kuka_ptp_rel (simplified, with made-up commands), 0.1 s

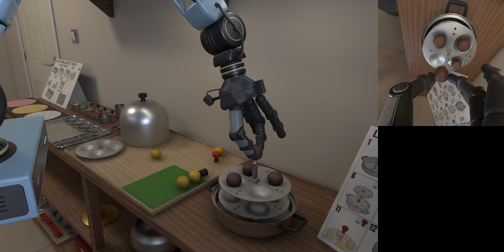R joints -30 27 -30 121 -13 27 -16, 652 -33 1037, 18 -31 -94, 85 52 -1, 27, tips 0 -25 176, 30 100 174, 0 25 178, -30 101 174. Torso joints 566. Camera 260 -597 1328, 34 88 -34, 93 -37 -1

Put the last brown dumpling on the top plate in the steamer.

PTP_REL {A1 0.33, A2 1.65, A3 -0.20, A4 0.06, A5 0.56, A6 -1.18, A7 1.24}
GRIP(12.4)
